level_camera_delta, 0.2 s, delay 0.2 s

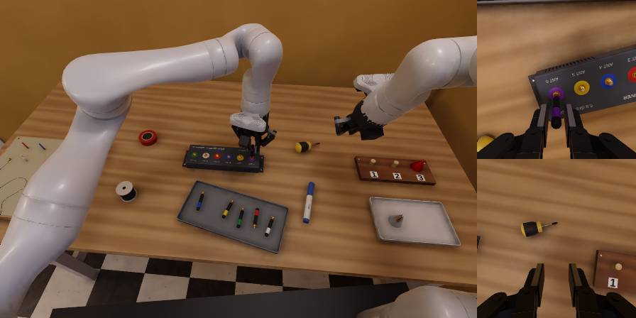R 296 478 470, -3 89 45, 100 0 8, 27. L 44 571 495, 0 100 0, -94 0 35, 18. Camera 670, 0 79 61, 100 0 0

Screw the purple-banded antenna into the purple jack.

L500497500500444500500
